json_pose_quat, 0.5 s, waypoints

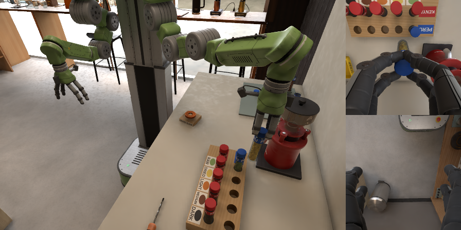R 339 -190 178, 0 0 -100, 0 100 0, 126, tips 18 -74 147, 18 74 147, -18 74 147, -18 -74 147. L 442 672 287, -1 -1 -100, -100 3 1, 0, tips 20 5 145, 18 -7 145, -18 -11 145, -18 13 146. Base. Camera 967 600 711, -74 -30 -61, -35 93 -3
{"right": {"position": [0.339, -0.190, 0.178], "rotation": [0.001, 0.000, -1.000, 0.000], "gripper": 0.126, "thumb": [0.018, -0.074, 0.147], "index": [0.018, 0.074, 0.147], "middle": [-0.018, 0.074, 0.147], "ring": [-0.018, -0.074, 0.147]}, "left": {"position": [0.442, 0.672, 0.287], "rotation": [0.006, 0.698, -0.716, 0.000], "gripper": 0.000, "thumb": [0.020, 0.005, 0.145], "index": [0.018, -0.007, 0.145], "middle": [-0.018, -0.011, 0.145], "ring": [-0.018, 0.013, 0.146]}, "base": [0.000, 0.000, 0.000]}

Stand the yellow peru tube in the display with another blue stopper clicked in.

{"left": {"position": [0.461, 0.635, 0.200], "rotation": [0.001, 0.692, -0.722, 0.001], "thumb": [0.019, -0.003, 0.141], "index": [0.018, 0.008, 0.138], "middle": [-0.018, 0.004, 0.138], "ring": [-0.018, -0.004, 0.139]}}
